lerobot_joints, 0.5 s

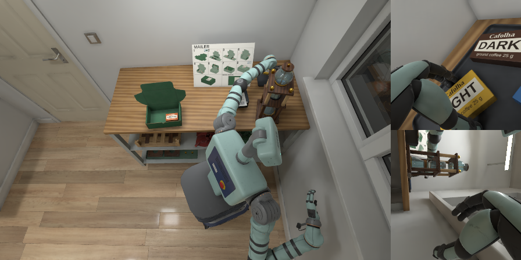R joints -14 36 29 133 -67 58 57, 386 -276 908, 82 44 -37, -9 74 67, 54, tips 13 6 105, 18 72 105, 3 73 105. L joints 78 67 -49 37 79 -71 65, 681 603 869, 8 -6 -99, -62 -79 0, 70, tips 13 2 104, 18 -80 105, 3 -81 105. Torso joints 144. Base. Camera -169 -230 2001, 11 46 -88, 93 -37 -8
{"right_j1.pos": -13.7, "right_j2.pos": 35.9, "right_j3.pos": 28.8, "right_j4.pos": 132.8, "right_j5.pos": -67.0, "right_j6.pos": 58.2, "right_j7.pos": 56.7, "right_grip.pos": 67, "right_thumb_x.pos": 12.6, "right_thumb_y.pos": 5.7, "right_thumb_z.pos": 104.6, "right_index_x.pos": 18.1, "right_index_y.pos": 72.0, "right_index_z.pos": 105.4, "right_middle_x.pos": 3.5, "right_middle_y.pos": 72.7, "right_middle_z.pos": 104.9, "left_j1.pos": 77.8, "left_j2.pos": 67.1, "left_j3.pos": -49.1, "left_j4.pos": 37.4, "left_j5.pos": 79.3, "left_j6.pos": -70.8, "left_j7.pos": 64.9, "left_grip.pos": 87, "left_thumb_x.pos": 12.8, "left_thumb_y.pos": 2.1, "left_thumb_z.pos": 104.5, "left_index_x.pos": 18.0, "left_index_y.pos": -80.1, "left_index_z.pos": 105.1, "left_middle_x.pos": 3.3, "left_middle_y.pos": -80.6, "left_middle_z.pos": 105.2, "t1.pos": 143.9, "forward.pos": 0.0, "left.pos": 0.0, "turn_left.pos": 0.0}

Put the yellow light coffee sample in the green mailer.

{"right_j1.pos": -13.7, "right_j2.pos": 35.9, "right_j3.pos": 28.8, "right_j4.pos": 132.8, "right_j5.pos": -67.0, "right_j6.pos": 58.2, "right_j7.pos": 56.7, "right_grip.pos": 67, "right_thumb_x.pos": 12.7, "right_thumb_y.pos": 5.5, "right_thumb_z.pos": 104.5, "right_index_x.pos": 18.0, "right_index_y.pos": 72.2, "right_index_z.pos": 105.4, "right_middle_x.pos": 3.5, "right_middle_y.pos": 73.2, "right_middle_z.pos": 104.8, "left_j1.pos": 77.8, "left_j2.pos": 67.1, "left_j3.pos": -49.1, "left_j4.pos": 37.4, "left_j5.pos": 79.3, "left_j6.pos": -70.8, "left_j7.pos": 64.8, "left_grip.pos": 63, "left_thumb_x.pos": 13.0, "left_thumb_y.pos": -7.6, "left_thumb_z.pos": 104.5, "left_index_x.pos": 18.0, "left_index_y.pos": -68.5, "left_index_z.pos": 105.1, "left_middle_x.pos": 3.3, "left_middle_y.pos": -71.0, "left_middle_z.pos": 105.2, "t1.pos": 143.9, "forward.pos": 0.2, "left.pos": 0.0, "turn_left.pos": 0.0}
